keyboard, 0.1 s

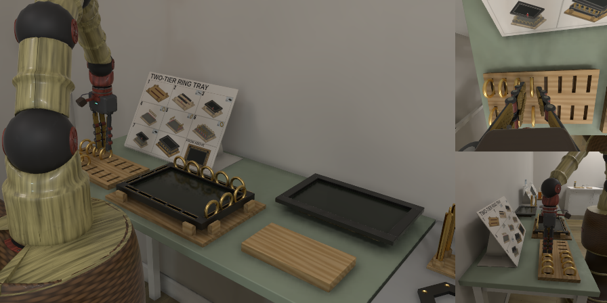R -411 580 1504, -4 100 3, 77 5 -64, 24. Base. Camera 635, 1 37 93, 100 -2 0

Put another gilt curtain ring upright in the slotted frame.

> f4 x8
